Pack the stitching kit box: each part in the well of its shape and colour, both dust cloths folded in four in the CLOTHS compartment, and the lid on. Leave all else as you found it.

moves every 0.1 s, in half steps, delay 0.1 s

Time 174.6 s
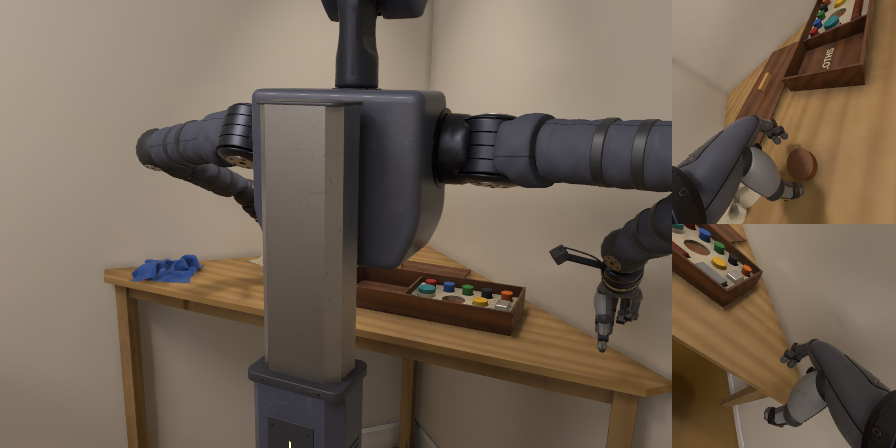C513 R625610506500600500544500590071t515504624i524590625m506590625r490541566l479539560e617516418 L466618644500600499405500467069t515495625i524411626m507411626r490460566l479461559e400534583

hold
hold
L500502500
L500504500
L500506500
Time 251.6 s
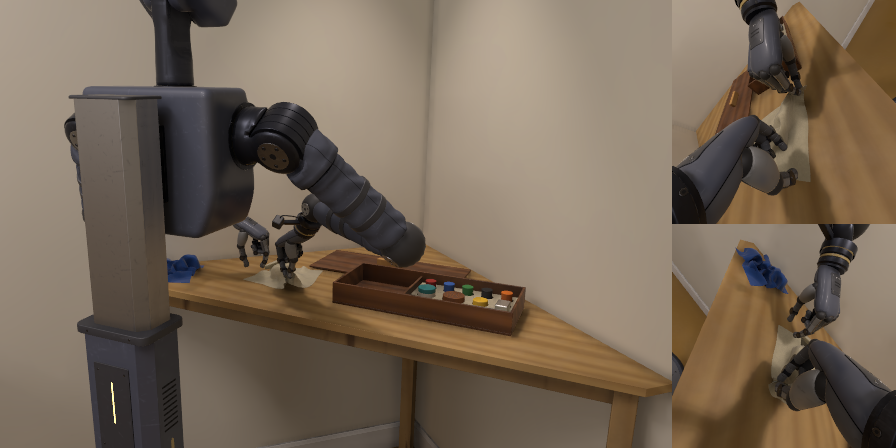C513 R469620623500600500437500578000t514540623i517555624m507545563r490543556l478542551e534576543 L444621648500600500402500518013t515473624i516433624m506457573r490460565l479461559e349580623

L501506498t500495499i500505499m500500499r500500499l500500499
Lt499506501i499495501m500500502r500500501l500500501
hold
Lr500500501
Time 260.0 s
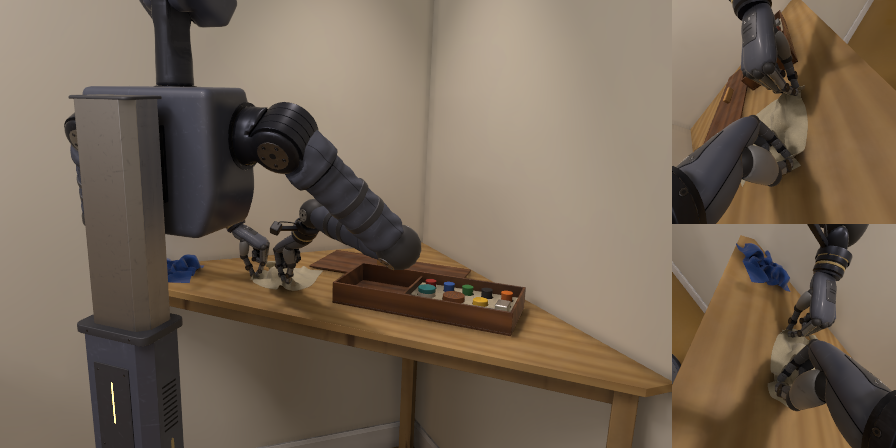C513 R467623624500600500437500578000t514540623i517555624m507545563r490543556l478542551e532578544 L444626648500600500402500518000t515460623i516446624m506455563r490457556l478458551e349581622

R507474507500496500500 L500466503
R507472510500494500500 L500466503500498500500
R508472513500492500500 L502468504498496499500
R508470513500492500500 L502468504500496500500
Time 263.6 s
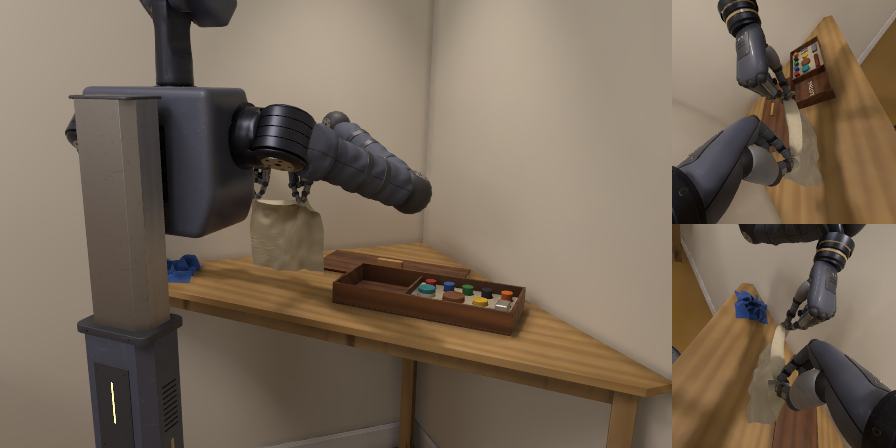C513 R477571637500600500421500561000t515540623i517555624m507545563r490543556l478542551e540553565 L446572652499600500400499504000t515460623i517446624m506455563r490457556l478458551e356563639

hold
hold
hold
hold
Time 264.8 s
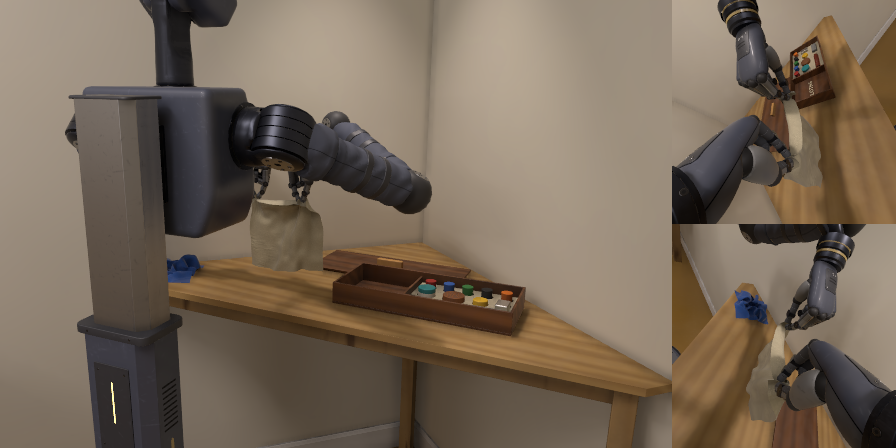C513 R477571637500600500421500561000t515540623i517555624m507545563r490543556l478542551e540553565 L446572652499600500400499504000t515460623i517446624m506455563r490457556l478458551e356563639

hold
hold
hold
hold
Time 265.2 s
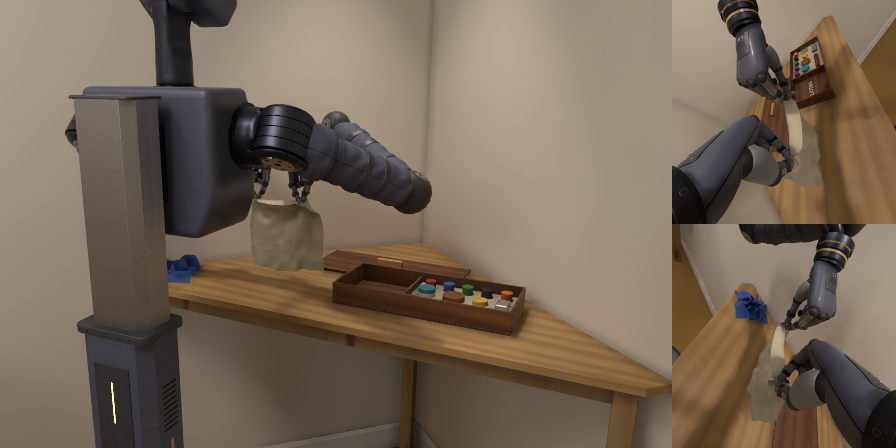C513 R477571637500600500421500561000t515540623i517555624m507545563r490543556l478542551e540553565 L446572652499600500400499504000t515460623i517446624m506455563r490457556l478458551e356563639

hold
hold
R498500496 L500500497
R496500492 L497500493
R493500485 L493500485
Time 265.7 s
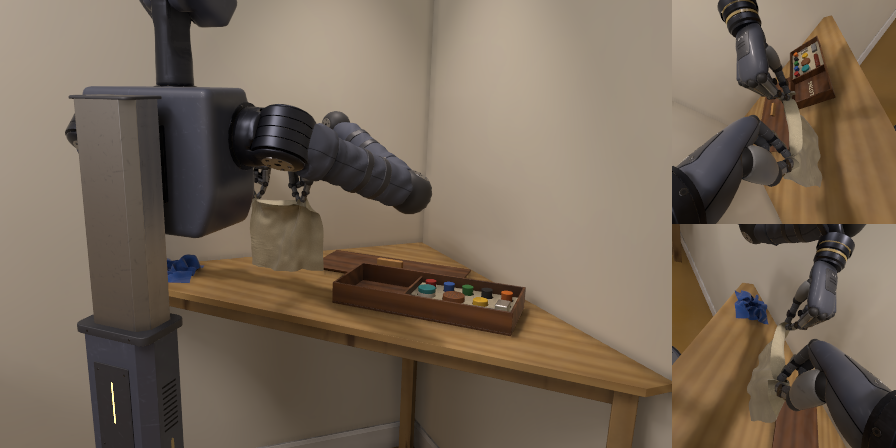C513 R477571637500600500421500561000t515540623i517555624m507545563r490543556l478542551e540553565 L446572652500600500400499504000t515460623i517446624m506455563r490457556l478458551e356564639

R491500479 L490500480
R488502472 L485500472
R484502467 L484502467
R482502463 L484502464
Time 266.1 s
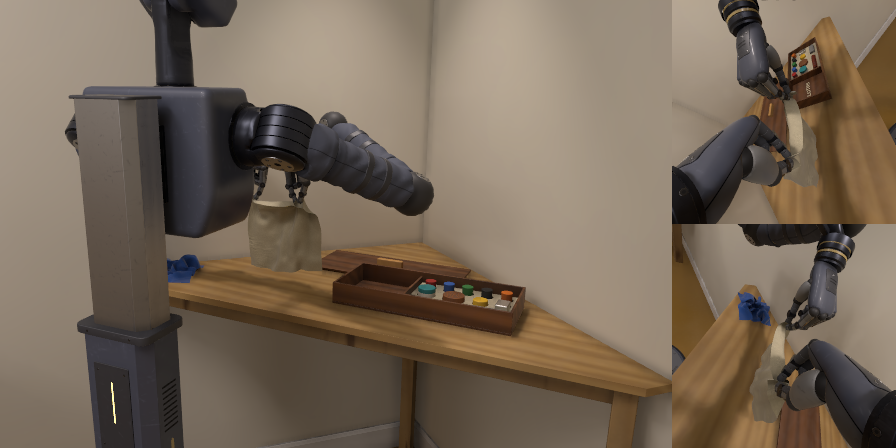C513 R475571633500600500421500561000t515540623i517555624m507545563r490543556l478542551e541554563 L443572648500600501400500504000t515460623i517446624m506455563r490457556l478458551e354564638

R482502463498500499500 L484502464
R484502464 L484502464
R484502464 L483500466
R484502464 L483500466
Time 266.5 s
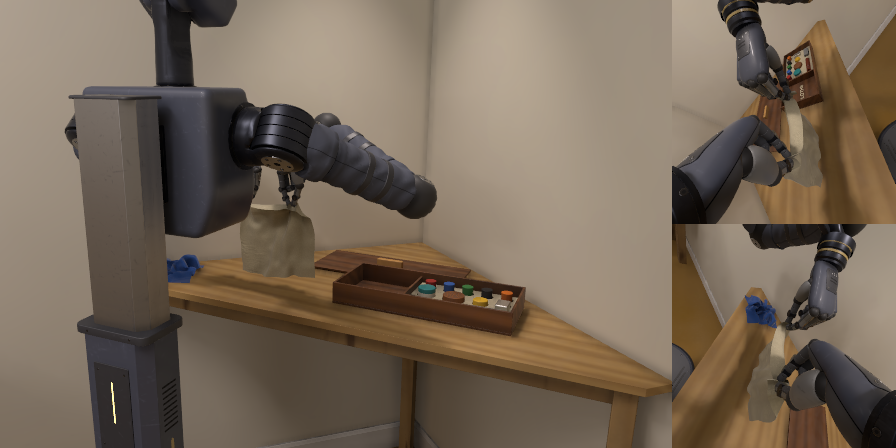C513 R470572624500600500421500562000t515540623i517555624m507545563r490543556l478542551e542555559 L439572639500600501400500504000t515460623i517446624m506455563r490457556l478458551e348566635

R484502464 L484502464
R484502464 L484502464498502499500
R483502466 L483502466
R485502470 L487502471
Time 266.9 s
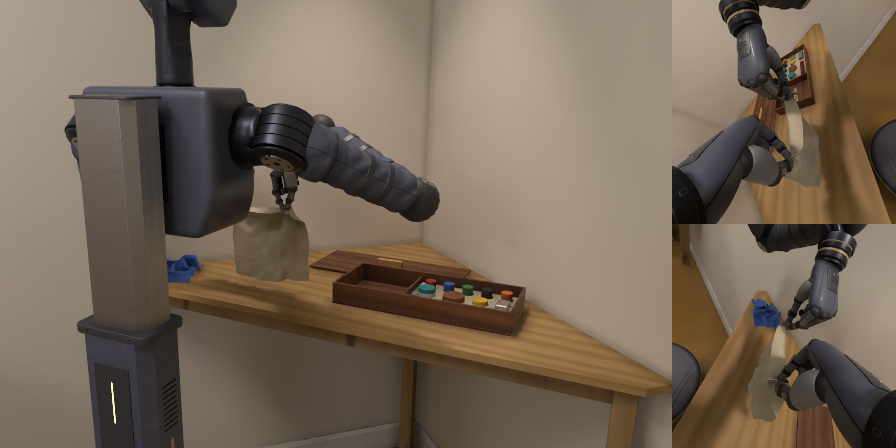C513 R467572616500600500421500562000t515540623i517555624m507545563r490543556l478542551e543556556 L436573631500600500400500505000t515460623i517446624m506455563r490457556l478458551e344567633

R489500477 L489500477
R493500485 L493500485
R496500492 L496500492
R498500496 L498500496
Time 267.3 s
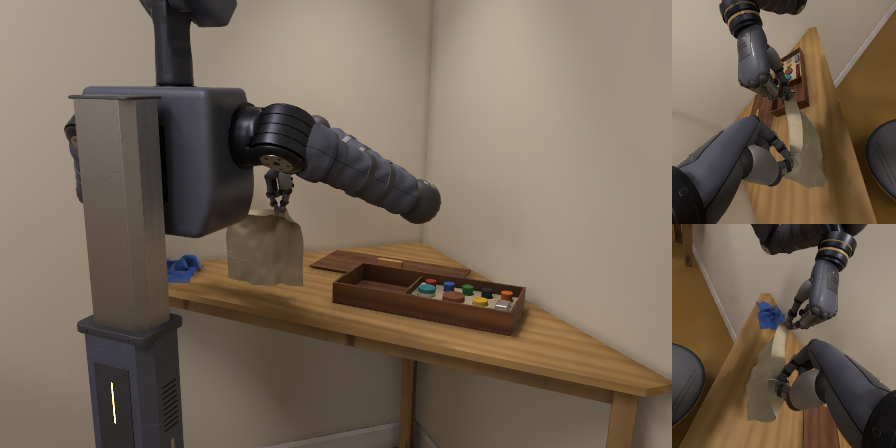C513 R465573611500600500421500562000t515540623i517555624m507545563r490543556l478542551e543557556 L433573627500600500400500505000t515460623i517446624m506455563r490457556l478458551e343567632

hold
hold
hold
hold
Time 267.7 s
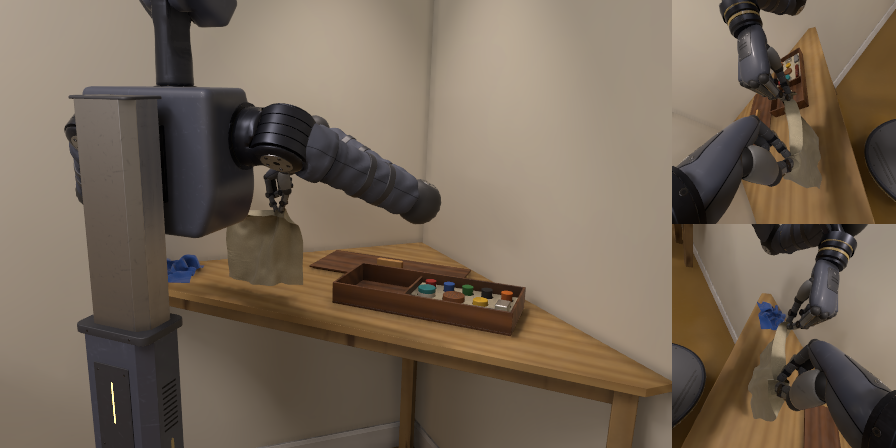C513 R464573611500600500421501561000t515540623i517555624m507545563r490543556l478542551e543557555 L433573626500600500400500505000t515460623i517446624m506455563r490457556l478458551e342567632

R500500500
hold
hold
hold
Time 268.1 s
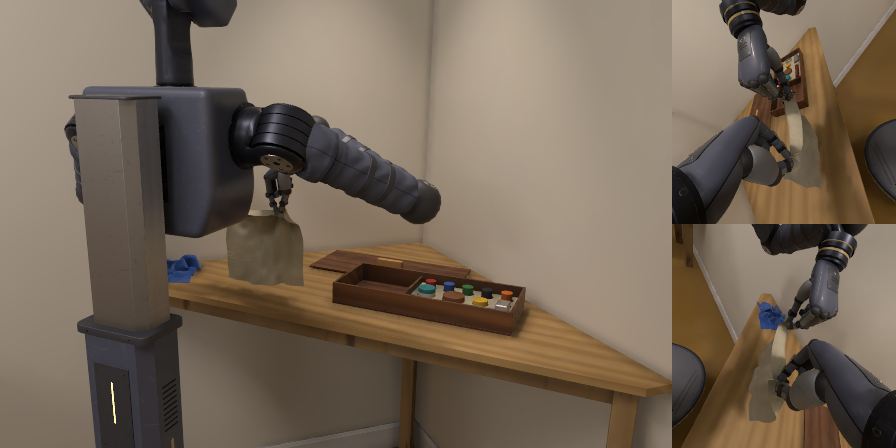C513 R464573611500600500421501561000t515540623i517555624m507545563r490543556l478542551e543557555 L433573626500600500400500505000t515460623i517446624m506455563r490457556l478458551e342567632

hold
hold
R502502501 L502502501
R502504504 L502504504
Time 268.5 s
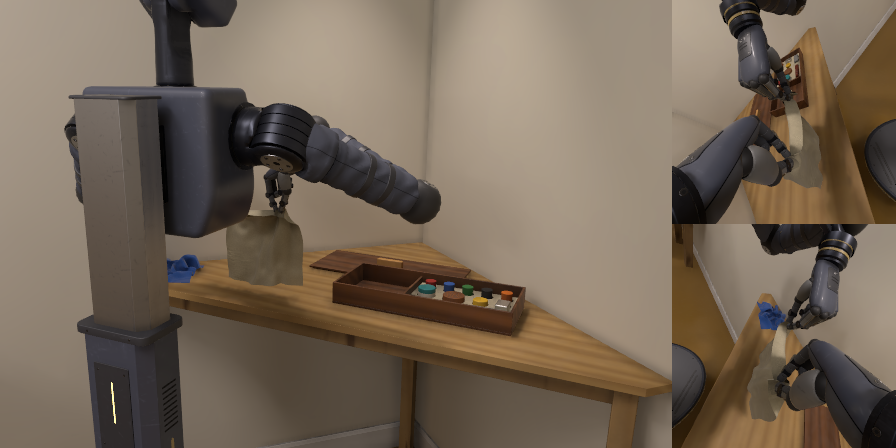C513 R464573611500600500421501561000t515540623i517555624m507545563r490543556l478542551e543557555 L433573626500600500400500505000t515460623i517446624m506455563r490457556l478458551e342567632

R504506508 L504506508
R505508513 L505508513
R509512519 L509512519
R511516523 L511516523
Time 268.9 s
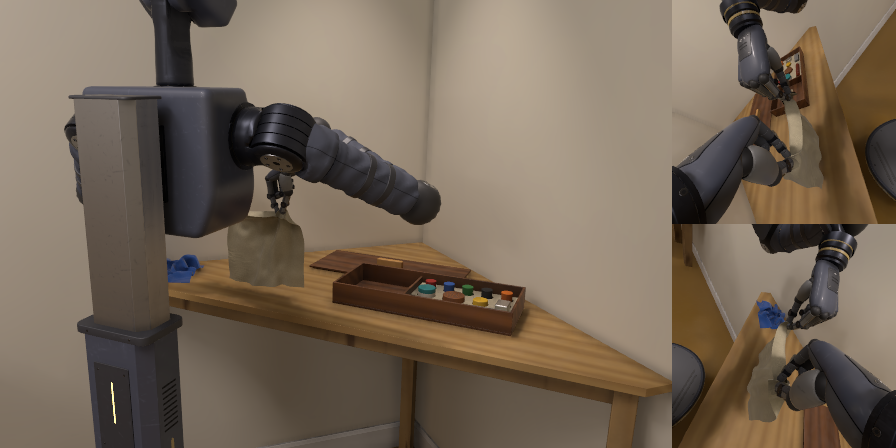C513 R466574613500600500421501561000t515540623i517555624m507545563r490543556l478542551e543557555 L434574628500600500400500505000t515460623i517446624m506455563r490457556l478458551e343567632

R513516524 L511516525
R511516525 L511516525
R510516524502500501500 L511516523
R511516523 L511516523500498500500
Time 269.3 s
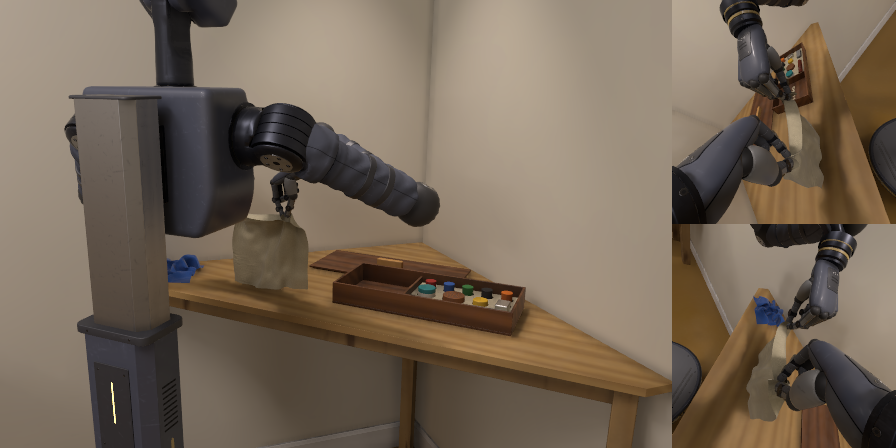C513 R468578619500600500421500561000t515540623i517555624m507545563r490543556l478542551e542559555 L437578634500600500400500505000t515460623i517446624m506455563r490457556l478458551e345568632

R511516523 L511516523
R511516525 L513516524
R511518525 L511516525
R511518523 L510516524
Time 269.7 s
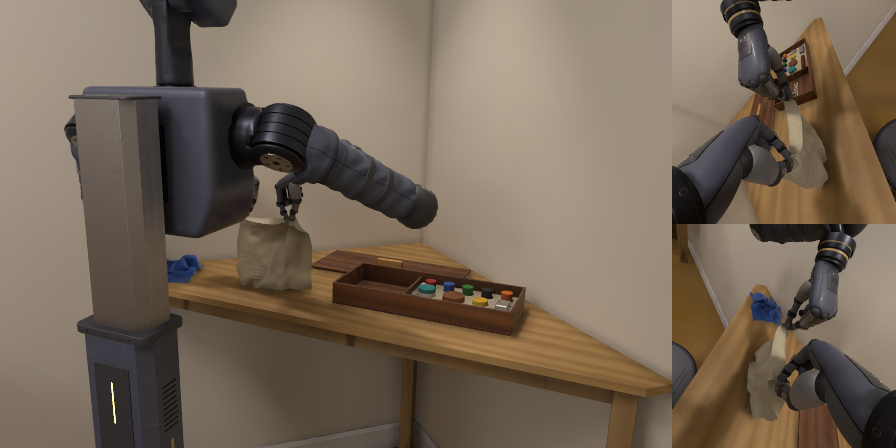C513 R471582624500600500421500561000t515540623i517555624m507545563r490543556l478542551e541560556 L440582639500600500400500504000t515460623i517446624m506455563r490457556l478458551e346569632

R511516523 L511518523
R511516523 L512518521
R511518523 L511518523
R511520523 L511518523
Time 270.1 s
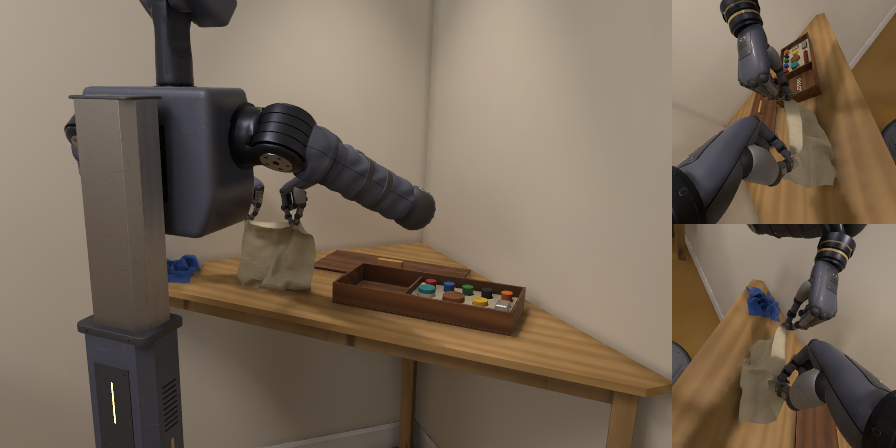C513 R473586629500600500421500561000t515540623i517555624m507545563r490543556l478542551e540561557 L442586644500600500400500504000t515460623i517446624m506455563r490457556l478458551e349570632

R509520521 L509520521
R510520520 L509520521
R510520520 L509520521
R509520521 L509520521
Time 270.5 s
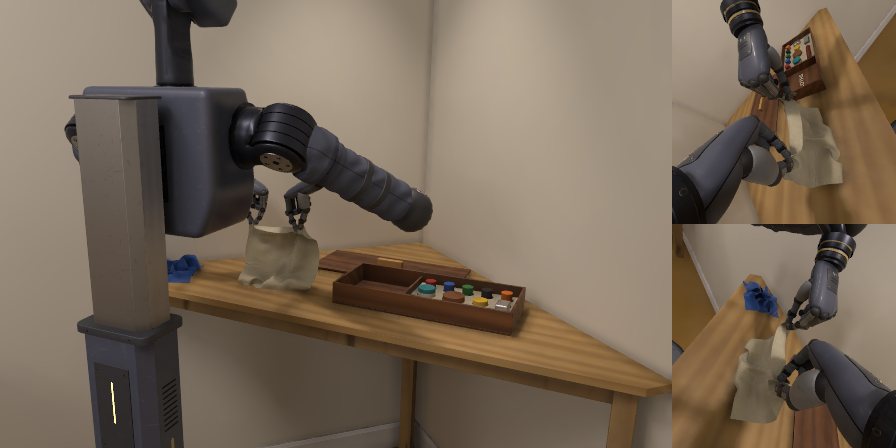C513 R475590633500600500421500561000t515540623i517555624m507545563r490543556l478542551e539562558 L444590649500600500400500504000t515460623i517446624m506455563r490457556l478458551e350571632

R511520523 L509520521
R511520523 L509520521
R509520521 L512520521
R509520521 L512520521
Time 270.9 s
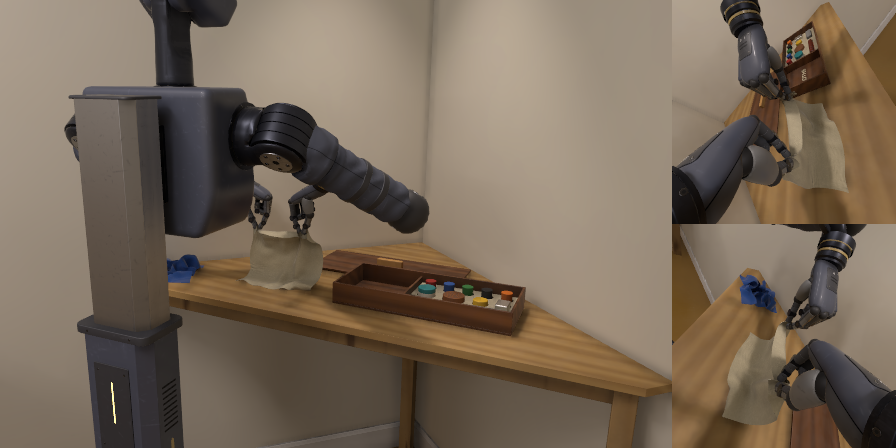C513 R478595639500600500421500561000t515540623i517555624m507545563r490543556l478542551e537563560 L447595654500600500400500504000t515460623i517446624m506455563r490457556l478458551e353572632

R510520520 L509520521
R510520520 L509520521
R509520521 L510520520
R511518523 L509520521
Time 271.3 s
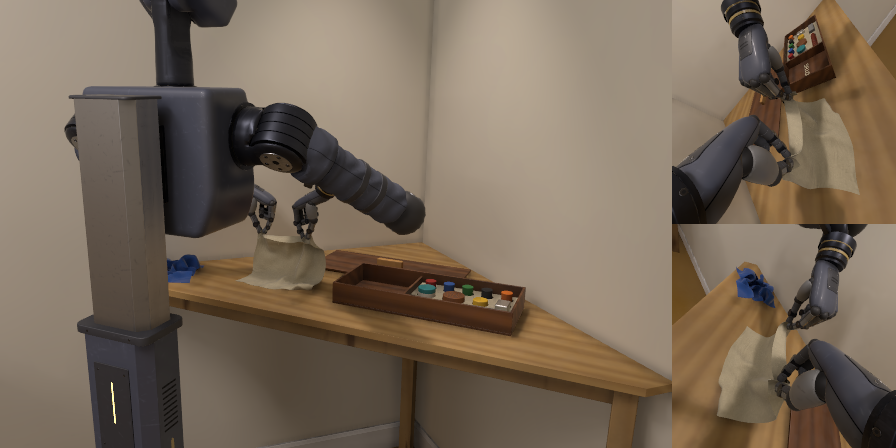C513 R480599644500600500421500561000t515540623i517555624m507545563r490543556l478542551e535564561 L449599659500600500400500504000t515460623i517446624m506455563r490457556l478458551e356573632

R511518523 L509520521
R509520521 L510520520
R509520521 L509518521
R509520521 L509518521
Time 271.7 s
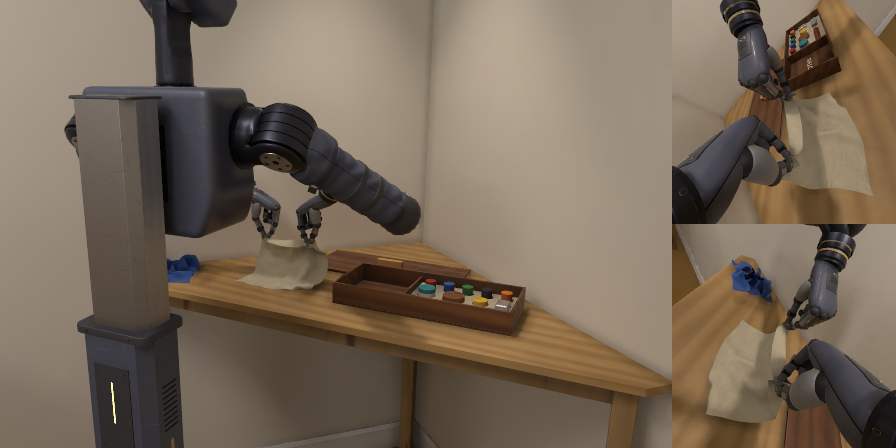C513 R482603648500600500421500561000t515540623i517555624m507545563r490543556l478542551e534565563 L451603663500600499400500504000t515460623i517446624m506455563r490457556l478458551e359573633

R511520523 L511520523
R510520520 L511520523
R508516516 L509516519
R508512513 L506512512
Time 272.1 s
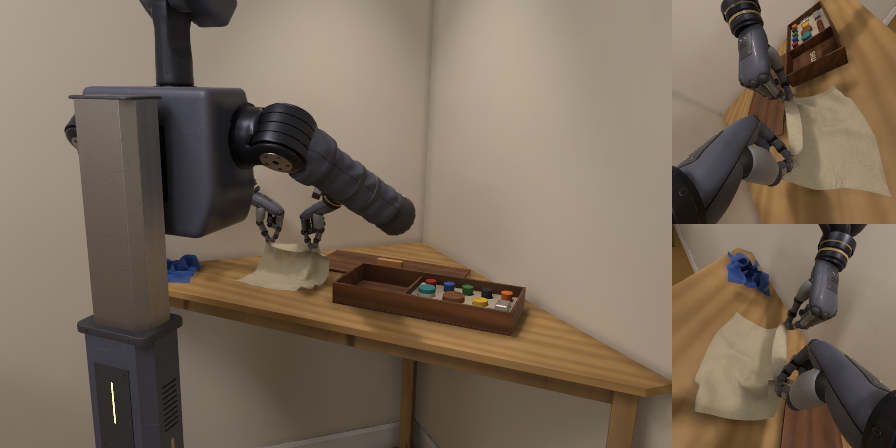C513 R485608653500600500421500561000t515540623i517555624m507545563r490543556l478542551e531566566 L453608668500600499400500504000t515460623i517446624m506455563r490457556l478458551e362573633

R505506511 L503508507
R501504506 L502504504
L500502503
hold
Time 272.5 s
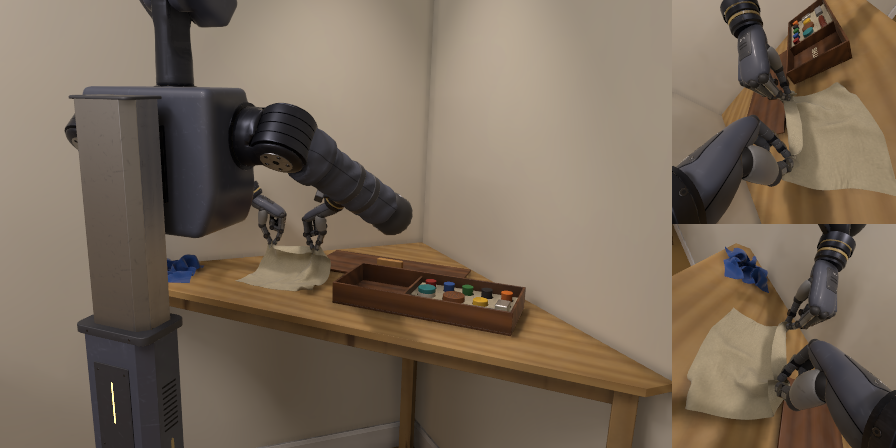C513 R486610655500600500421500561000t515540623i517555624m507545563r490543556l478542551e530566567 L454610670500600500400500504000t515460623i517446624m506455563r490457556l478458551e364573633

hold
R502498501 L502498501
R502498504 L502498504
R503498507 L504498505
R503498510 L504498508
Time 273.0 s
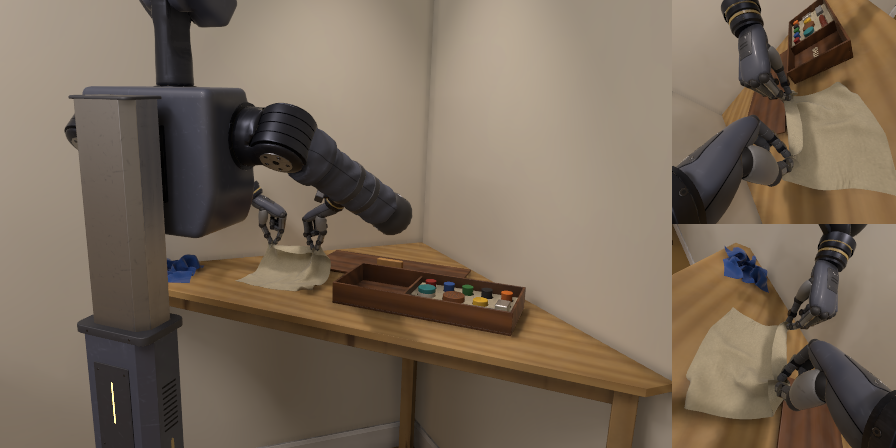C513 R486610655500600500421500561000t515540623i517555624m507545563r490543556l478542551e530566568 L455610671500600500400500504000t515460623i517446624m506455563r490457556l478458551e365573634

R506496512 L505496513
R508494516 L508494516
R507494517 L508494516
R507494517 L507494517
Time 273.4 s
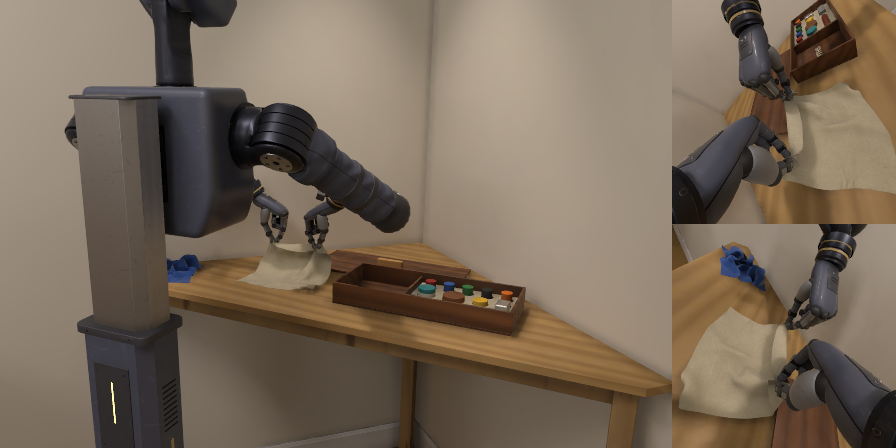C513 R487609658500600500421500561000t515540623i517555624m507545563r490543556l478542551e529565570 L456609673500600500400500504000t515460623i517446624m506455563r490457556l478458551e367572635

R508494516 L507494517
R508494516 L508494516
R508494516 L508494516
R507494517 L507494517
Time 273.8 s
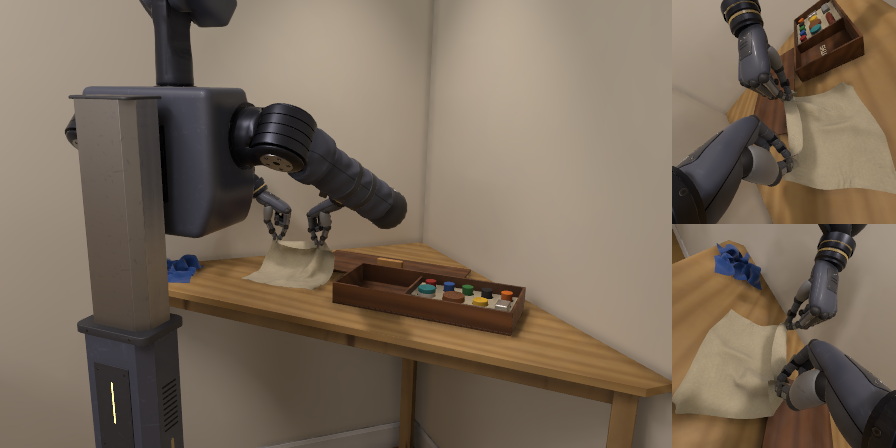C513 R489608662500600500421500561000t515540623i517555624m507545563r490543556l478542551e528564573 L458608677500600500400500504000t515460623i517446624m506455563r490457556l478458551e370570636

R507494517 L507494517
R508494516 L508494516501502498500
R508496513 L508494513
R505496511 L505496511
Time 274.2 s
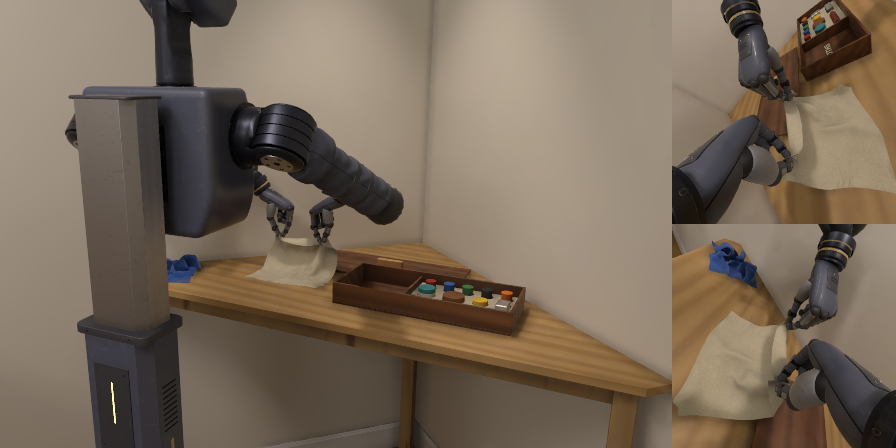C513 R491606666500600500421500561000t515540623i517555624m507545563r490543556l478542551e526562576 L460606681500600500400501505000t515460623i517446624m506455563r490457556l478458551e374568638

R503496507 L503498507
R502498504 L502498504
hold
hold
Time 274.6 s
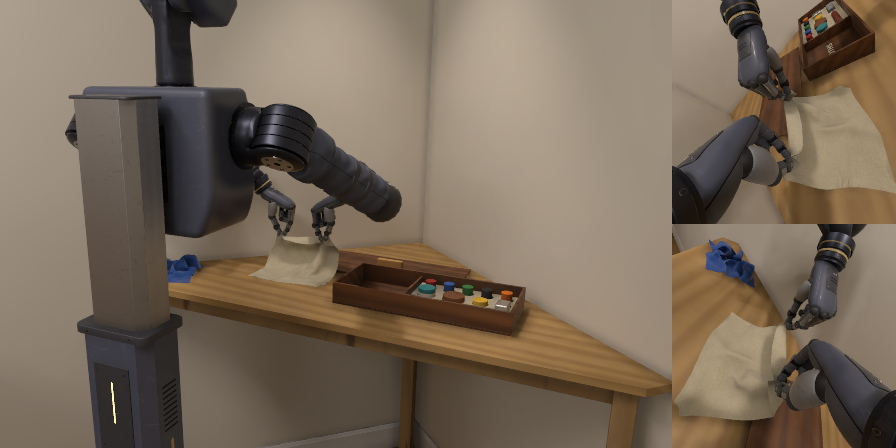C513 R492606667500600500421500561000t515540623i517555624m507545563r490543556l478542551e525561577 L461606682501600500400501505000t515460623i517446624m506455563r490457556l478458551e375567638

hold
R498500499 L498500499
R498502496 L496502495
R497502490 L494502491
R495502487 L495502487
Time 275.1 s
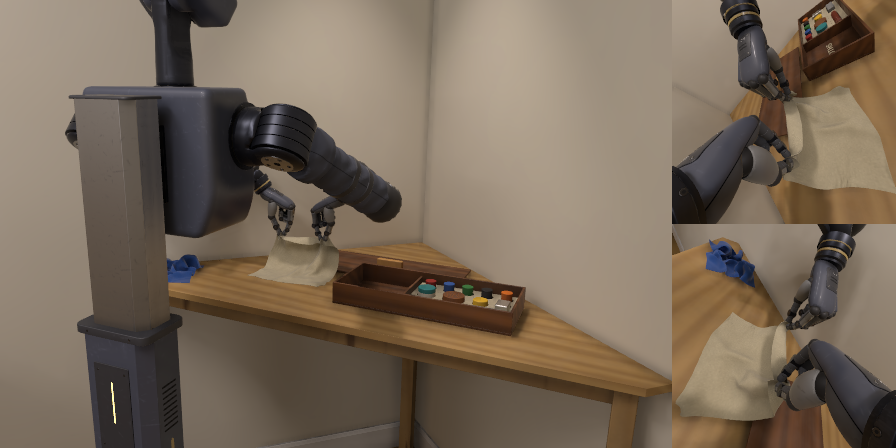C513 R491606667500600500421500561000t515540623i517555624m507545563r490543556l478542551e525561577 L460606682501600500400501505000t515460623i517446624m506455563r490457556l478458551e375567638

R491504481 L493504483
R489506477e513502485 L489506477499500502500
R489506477e513502485 L489506477
R492504477 L489506477
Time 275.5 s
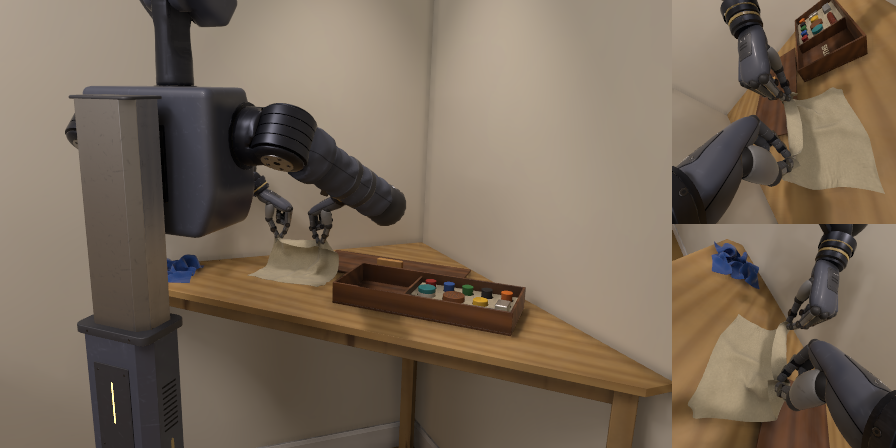C513 R489607662500600500421500562000t515540623i517555624m507545563r490543556l478542551e528562573 L458607677500600500400500505000t515460623i517446624m506455563r490457556l478458551e371570636

R489508477500498500500 L489508477
R491508479 L491508479
R491508479 L491510479
R491510479 L490510480
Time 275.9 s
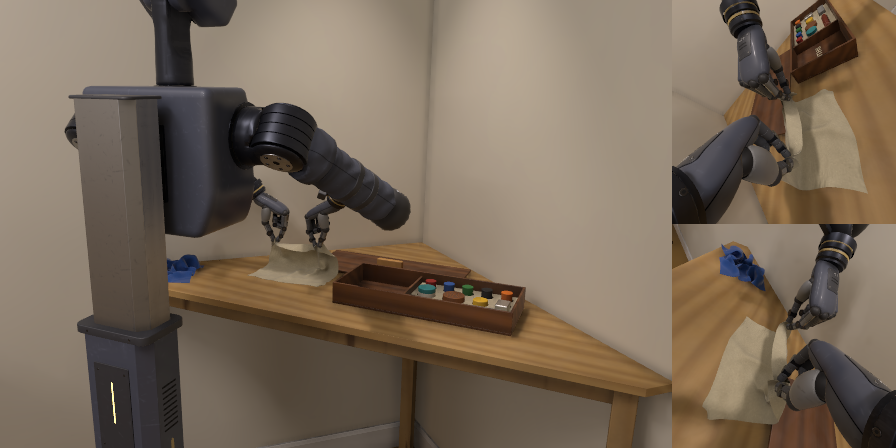C513 R487609657500600500421500561000t515540623i517555624m507545563r490543556l478542551e530564569 L456609672500600500400500505000t515460623i517446624m506455563r490457556l478458551e366572634

R490512480 L490512480
R491512481 L492512480
R491514481 L492514480
R491514481 L491514481
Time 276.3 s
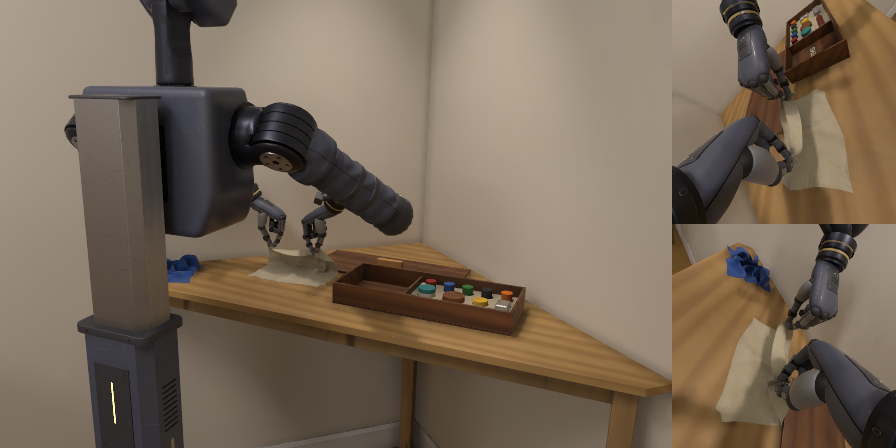C513 R485611654500600500421500561000t515540623i517555624m507545563r490543556l478542551e531566567 L454612668500600500400500505000t515460623i517446624m506455563r490457556l478458551e364574633

R491516481 L490514483
R491516481 L491516481
R493516483 L493518483
R492518484 L493518485
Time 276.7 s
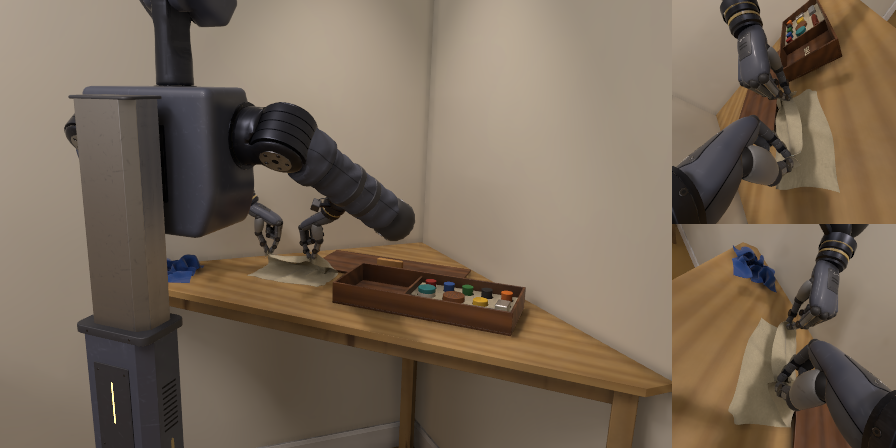C513 R483615649500600500421500561000t515540623i517555624m507545563r490543556l478542551e531568563 L452615665500600500400500505000t515460623i517446624m506455563r490457556l478458551e361576630

R493518485 L493518485
R495518487 L493520485
R495520487 L493522485
R494522488 L494520488
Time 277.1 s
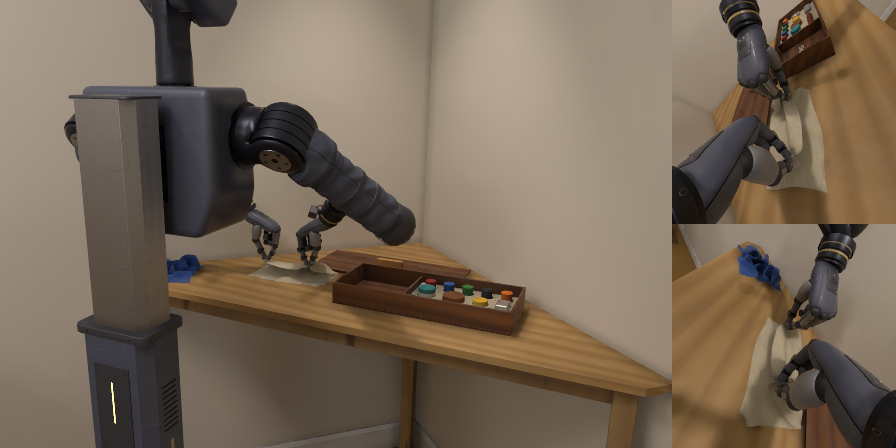C513 R482619646500600500421500561000t515540623i517555624m507545563r490543556l478542551e531570561 L450619661500600500400500505000t515460623i517446624m506455563r490457556l478458551e358578628

R494522488 L494520488
R494522488 L494522488
R495518489 L497518490
R497514493 L497514493
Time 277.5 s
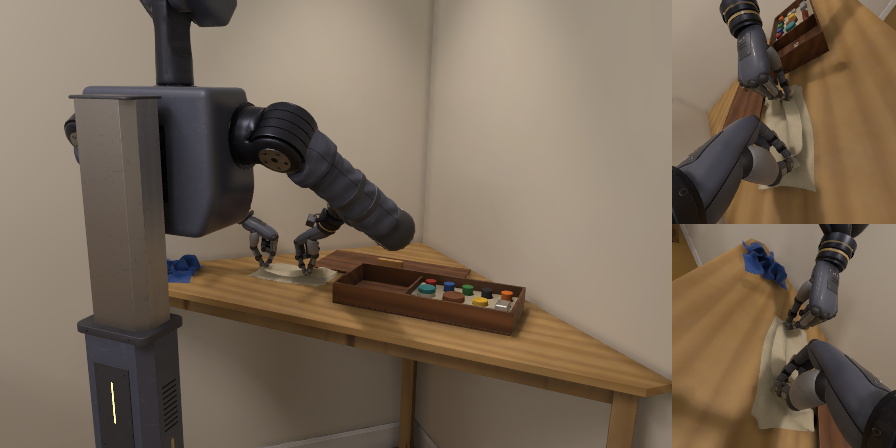C513 R480624644500600500421500561000t515540623i517555624m507545563r490543556l478542551e531572558 L449624659500600500400500505000t515460623i517446624m506455563r490457556l478458551e356580626

R498510496 L498510496
R500506497 L498506496
hold
hold
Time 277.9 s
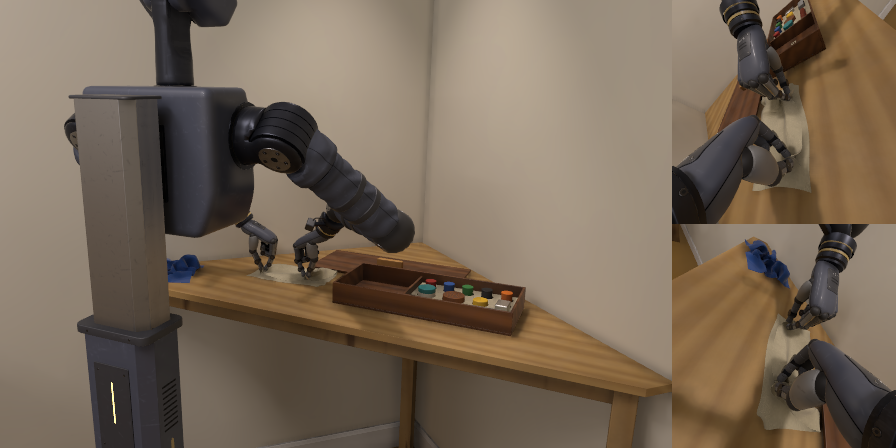C513 R480626643500600500421500561000t515540623i517555624m507545563r490543556l478542551e530573557 L449626658500600500400500505000t515460623i517446624m506455563r490457556l478458551e356581624

hold
R498500499 L500500500
R498504496 L498502499502498501500
R497508493 L496506495
R496508492 L496510492
R496506495500502500500 L497508493
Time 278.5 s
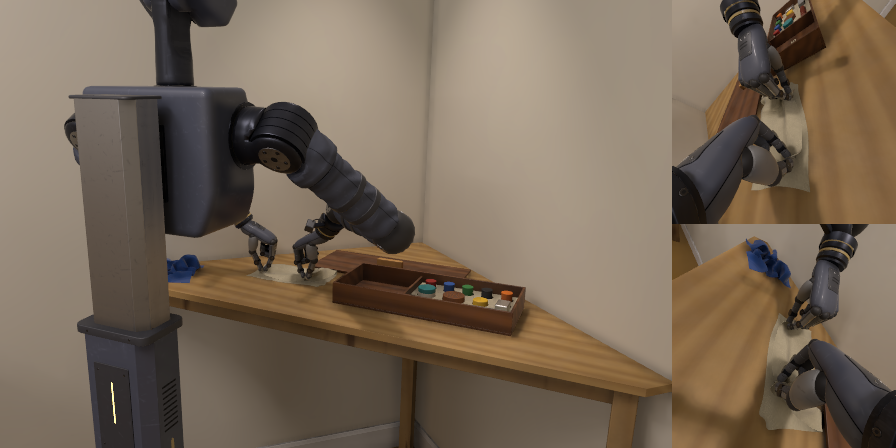C513 R480627642500600500421500561000t515540623i517555624m507545563r490543556l478542551e530574557 L448627658499600500400499504000t515460623i517446624m506455563r490457556l478458551e355581624

R498504496 L500504497
hold
hold
hold
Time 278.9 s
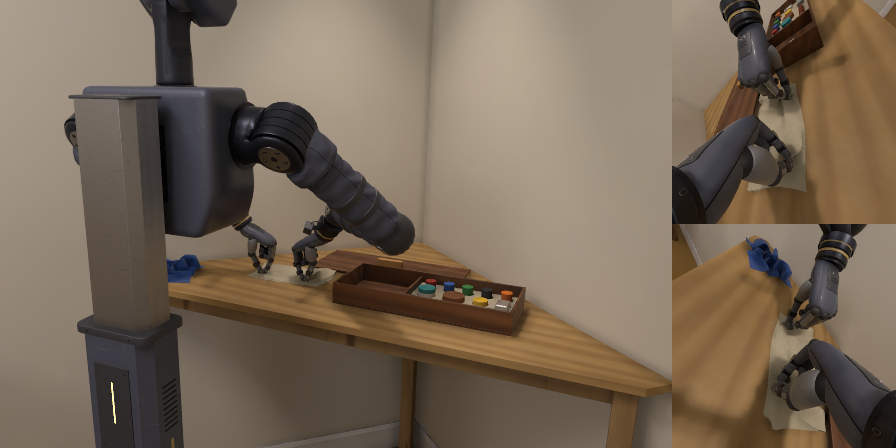C513 R479628641500600500421500562000t515540623i517555624m507545563r490543556l478542551e530574556 L448628657499600500400499504000t515460623i517446624m506455563r490457556l478458551e355581623

L498500499
R500502500 L498502499
L500502500
R498502499 L500502500
Rt503515494i503484493m500500501r500500501l500500501 Lt502485494i503514494r500500501
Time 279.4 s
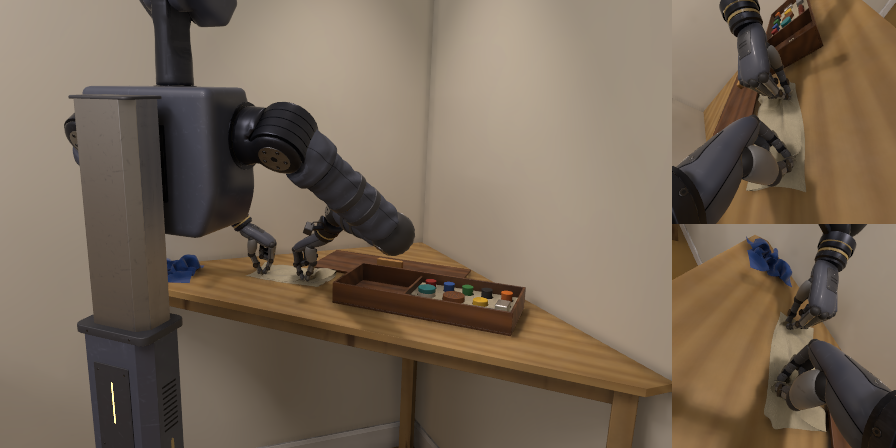C513 R479628641500600500421500562000t515540623i517555624m507545563r490543556l478542551e530574556 L448628657499600500400499504000t515460623i517446624m506455563r490457556l478458551e355581623

R501498498t501506498i501493497m500501503r500499502l501498504 L497498500t501494498i501506498m500502503r500501502l500500502
R504498498t501495501i499504500m500497507r500498505l501498506 L494498501t500505501i499495501m500500506r500501505l501503505
R507498497t500491502i498508501m499500507r500498508l501498506 L494498501t499509501i497492501m500502508r500502505l501503506
R505500496t500487502i498511501m499500504l500499504 L494498501t499512501i497489501m500500504r500501504l501502506
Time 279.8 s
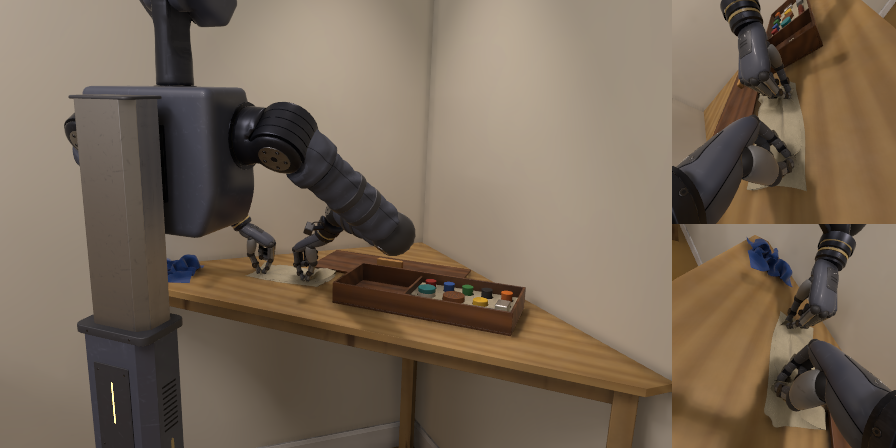C513 R480628641500600500421500562000t515538623i517556624m507543568r490541560l479540555e531574555 L447628657499600500400499504000t516461623i517444624m507456567r490458560l479460555e354581623

R505500496t500492501i499507501m500500502r500499505l500499503 L494500501i498493501m500500502
R505500496t500494500i499505500m500500502r500500502l500500502 L494500501t500506500i500494500m500500502r500500502
R505498496m500500502 L494500501t500503500i500497500m500500502r500500502
R505500496t500496500i500504500m500500502 L494500501t500504500i500496500m500500502r500500502
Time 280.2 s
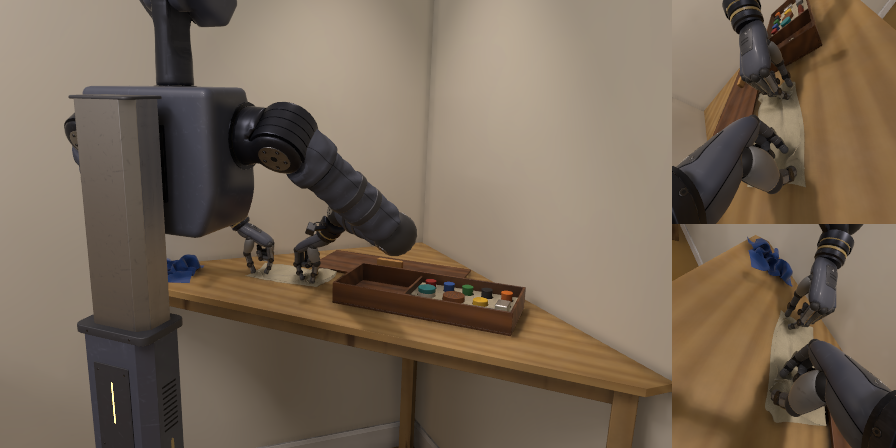C513 R481628640500600500421500561012t515528625i515566625m506544572r490540566l478539559e531574555 L446628657499600500400499504012t515472624i515434625m507457572r490459563l479461559e353581623

R504500498 L494500501m500500502r500500502
R504500498t500496500i500504500m500499501 L496500502t500504500i500496500
R505500496 L496500502r500501501
Rm500500501 L494500501
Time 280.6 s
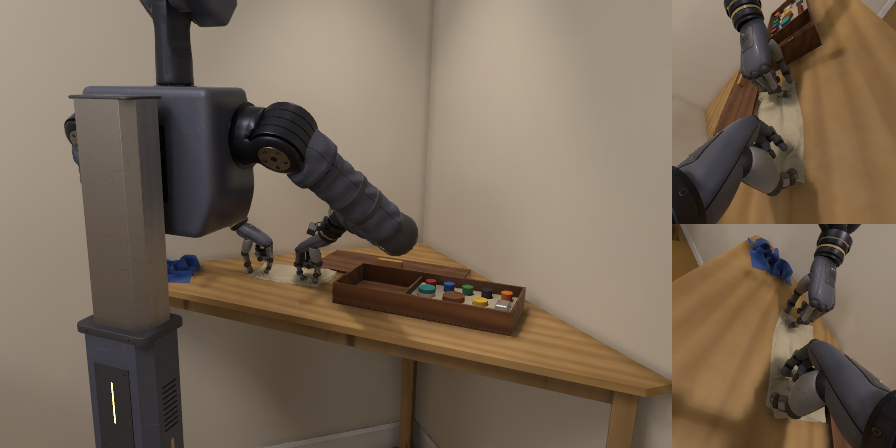C513 R482628640500600500421500562018t515524624i515570625m506544574r490540566l478539560e532574554 L445628657499600500400499504018t515476624i515430625m507457574r490459565l479461559e352581623

hold
hold
hold
R500502500
hold
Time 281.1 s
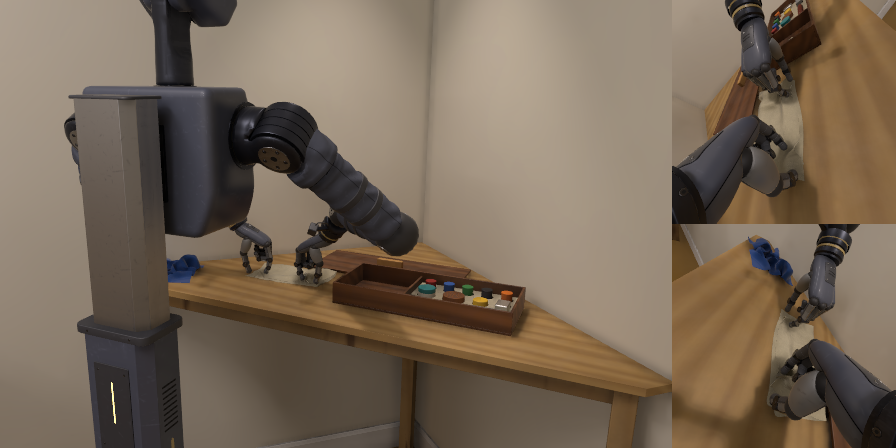C513 R482628639500600500421500562020t515522624i515571625m506544574r490540566l478539560e532574553 L444628657499600500400499504020t515477624i515429625m507457574r490460566l479461559e352581623

hold
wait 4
R500496500t500502500 L500498500t501499500i500501500
R500490500t500503500i500497500 L500492500t501494499i501505499m500500499r500500499l500500499
R500482500t500506499i500496499m500500499 L500484500t500497500i500503500m499500500r500500501l500500501
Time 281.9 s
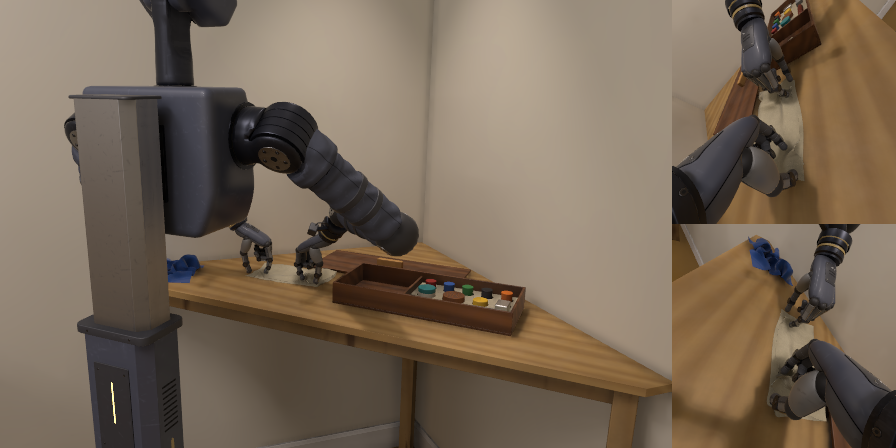C513 R482628639500600500421500562019t515523624i515571625m506544574r490540566l478539560e532574553 L444628657499600500400499504019t515477624i515429625m507457574r490460566l479461559e352581623

R500478500t500503500i500498500m500499500 L500478500t500497500i500503500r500499500l500499500
R501476498t500503500i500497500 L500474500t500492498i500509498m500500498r500499498l500499498
R501476498t500502501 L500474500t500498500i500504500m500499501r499500500l501500500
R500482500t500502500i500496500m500501500 L500482500t500502501i500499501r500501501l500501501
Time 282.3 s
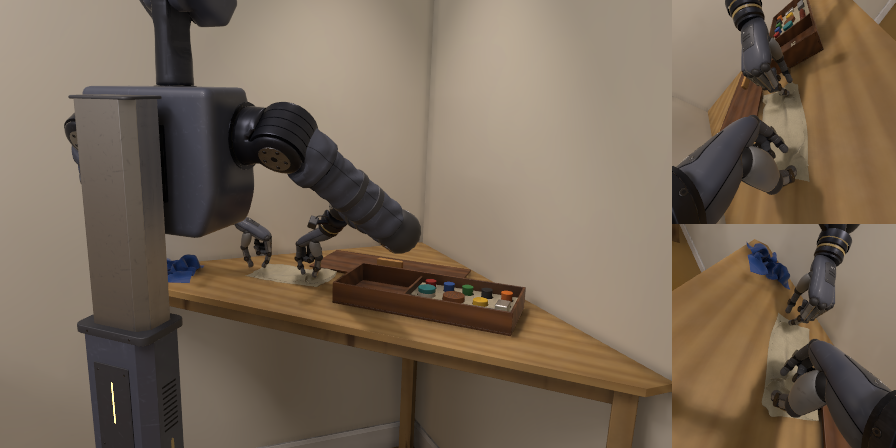C513 R482623639500600500421500562012t515528624i515567625m506543574r490540566l478539560e533572554 L444623658499600501400499504008t515470623i516437624m506457573r490459565l479460558e351580624

R500488500t500503499 L501490498t500498500i500502500m500500501r500501500l500501500
R500494500t501510497i501491498m500500498r500500498l501500498 L500494500t500500501i499500500r500500501l500500501
Rt500502500i500499500m499500500r500499500l501500500 L500498500t500496500i500505499r500499500l501500500
Rt500506499i500494499m500500499r500500499l501500499 Lt501489497i502512497m500500497r500499498l500499498
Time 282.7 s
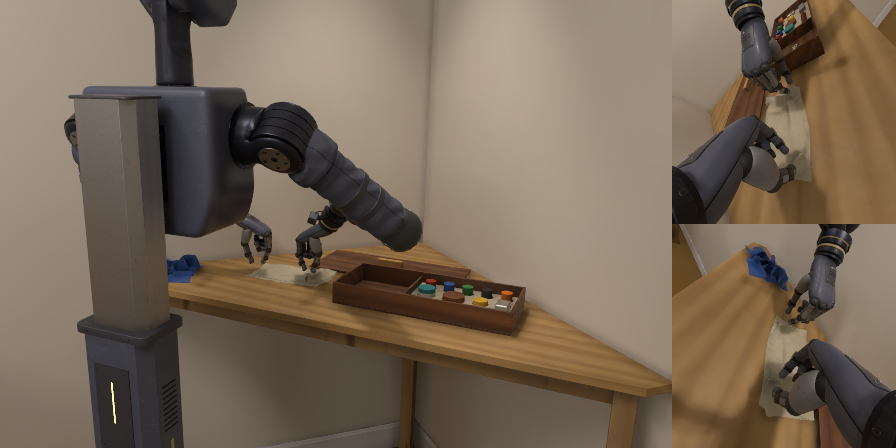C513 R482621639500600500421500562002t516535623i516560624m506543573r490540565l479539559e534572554 L445620657499600500400499504008t515470624i515437625m506457574r490460566l479461560e351579625

Rt499495501i499504501m500500501r500500501l500500501 Lt500501500i500499500m500500501r500500501l500499500
Lr500500501l500500501
L500500500500500497500i498492502
R500500500500500503500 L500500500501502496500
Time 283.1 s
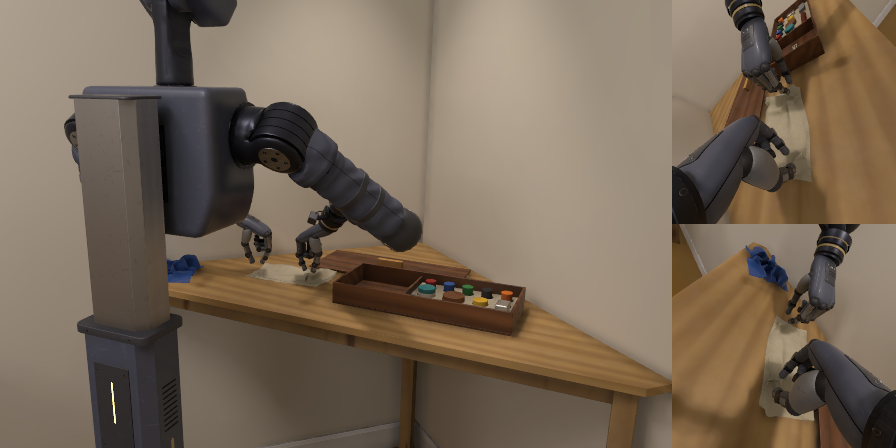C513 R482621639500600500421500562007t515531624i515563625m506543574r490540566l479539559e534572554 L445621657500600500400500504007t515469624i516438625m506457574r490460566l479461560e351579625

R499502502504498505500 L500502497499502494500
R499504502505498506500 L500502497499502492500
R497504500506498509500 L500504497499504487500
R497504500508498513500 L500504497499504484500
